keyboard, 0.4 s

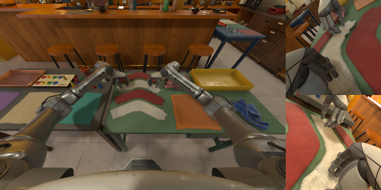R 89 570 580, -2 100 1, -88 -2 47, 34, tips 14 26 134, 25 76 135, 6 76 135, -11 76 131. L -160 568 581, 2 100 1, -90 2 -44, 36, tips 14 -25 134, 25 -77 135, 7 -77 135, -11 -77 131. Base. Head 0 50. Camera 1398, 0 77 64, 100 0 0

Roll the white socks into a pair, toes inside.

R> s1 z10 thumb -1 -5 0 index 0 6 0 middle 0 6 0 ring 0 6 0 L> a2 z9 thumb -1 6 0 index 0 -6 0 middle 0 -5 0 ring 0 -5 0
